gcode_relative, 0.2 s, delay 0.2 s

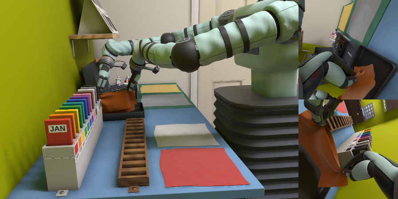R 650 -151 124, 38 0 -93, 0 100 0, 0, tips 15 42 102, 18 54 104, 4 44 104. L 519 -152 127, 40 1 -92, 2 100 2, 0, tips 12 -24 104, 18 -36 103, 3 -35 104. Base. Camera 487 886 345, -4 -97 -25, -100 5 -3

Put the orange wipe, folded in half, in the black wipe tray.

T1 G91 G1 X0.2 Y0.9 Z1.9
T2 G91 G1 X-1.0 Y0.5 Z3.1 A-0.4 B-0.1 C0.6 S0.0
